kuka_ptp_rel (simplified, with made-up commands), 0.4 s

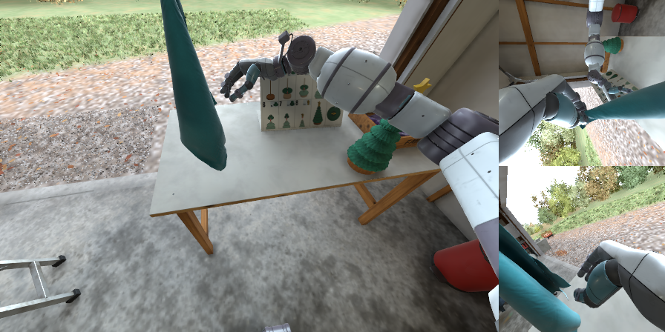R joints 97 46 -64 91 115 -48 22, 790 -51 267, -35 75 -57, 90 43 1, 28, tips 22 34 153, 30 83 155, 6 82 155. L joints 134 51 -71 115 91 -54 -44, 702 53 560, 82 -12 -56, 15 99 0, 0, tips 25 -52 155, 32 -66 155, 10 -60 154. Torso joints 418. Base. Head -10 50. Camera 218 -14 565, 63 -11 -77, -18 -98 0

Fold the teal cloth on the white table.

R: PTP_REL {A1 0.54, A2 -0.09, A3 -0.44, A4 1.14, A5 -1.38, A6 0.92, A7 2.44}
R: GRIP(28.0)
L: PTP_REL {A1 -0.02, A2 0.07, A3 0.02, A4 0.05, A5 0.02, A6 0.02, A7 -0.02}
